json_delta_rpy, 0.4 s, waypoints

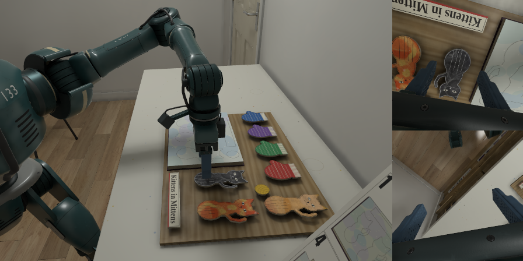R 313 -163 1133, 0 0 -100, 0 100 0, 110. L 447 271 877, -1 1 -100, -58 82 1, 68. Base. Camera 708 -182 1290, -45 72 -53, 86 51 -3

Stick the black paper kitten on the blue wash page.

{"right": {"position": {"x": -0.3, "y": 0.0, "z": 0.0}}, "left": {"position": {"x": 2.1, "y": 1.7, "z": -43.4}, "rotation": {"roll": -0.1, "pitch": -0.3, "yaw": -1.1}}, "base": {"forward": -0.2, "left": -0.1, "turn_left": 0.0}}
